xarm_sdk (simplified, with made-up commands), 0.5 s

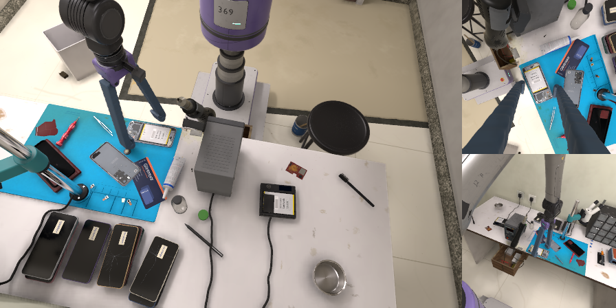R 614 -198 37, 0 0 -100, 88 -48 0, 110. Camera 1032 126 815, -44 -3 -90, -17 98 5
arm.set_servo_cartesian([613.8, -198.0, 36.9, -180.0, 0.1, 61.3])
arm.set_gripper_position(491)

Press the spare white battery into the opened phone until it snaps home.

arm.set_servo_cartesian([613.5, -166.8, 48.0, -180.1, 0.2, 64.2])
arm.set_gripper_position(220)
